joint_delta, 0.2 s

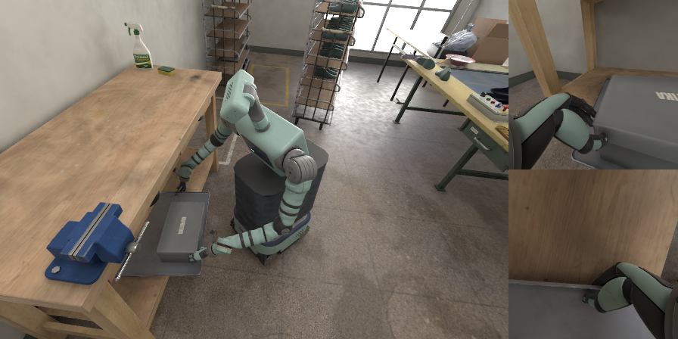R joints 17 38 -4 61 -130 39 -45, 455 -474 269, 83 18 -53, -52 -11 -85, 0, tips 15 37 103, 17 48 104, 3 48 104. L joints 36 11 -20 74 36 -31 40, 573 28 360, 2 -63 -77, -100 -5 2, 27, tips 13 -22 103, 17 -66 105, 4 -58 104. Torso joints 19. Camera 770 634 1490, -50 -55 -67, -78 62 7

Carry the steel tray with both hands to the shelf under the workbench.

R502499500495505498494500t500528484i500480490m501483488 L500500500500500499500503t500505501i500504501m500496501
